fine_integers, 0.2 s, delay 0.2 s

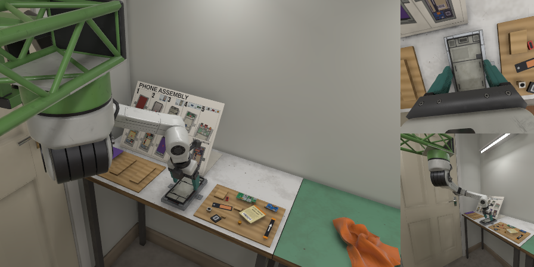R 814 -72 843, 33 -7 -94, -19 -98 0, 74. Base. Camera -99 -337 1597, 84 21 -50, 27 -96 6
81426,-7163,84319,30481,-2998,5307,7432,0,0,0

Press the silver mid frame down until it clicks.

81591,-7169,83987,30487,-2998,5309,6625,2,-2,2
